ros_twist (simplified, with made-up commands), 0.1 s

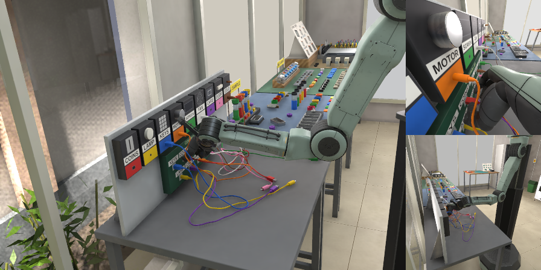R 523 -470 973, 45 -46 -77, -71 -70 0, 15, tips 22 32 128, 23 80 130, 8 52 90, -14 48 80. Base. Camera 825 767 1550, -26 -89 -36, -95 31 -8

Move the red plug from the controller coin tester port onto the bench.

twist: {linear: {x: 0.016, y: -0.011, z: -0.042}, angular: {x: 0.00, y: 0.00, z: 0.00}}
gripper: {position: 0.015}
thumb: {thumb_x: 0.011, thumb_y: -0.004, thumb_z: 0.014}
index: {index_x: 0.000, index_y: 0.000, index_z: 0.000}
middle: {middle_x: 0.000, middle_y: 0.000, middle_z: 0.000}
ring: {ring_x: 0.000, ring_y: 0.000, ring_z: 0.000}
cmd_vel: {linear: {x: 0.000, y: 0.000}, angular: {z: 0.00}}
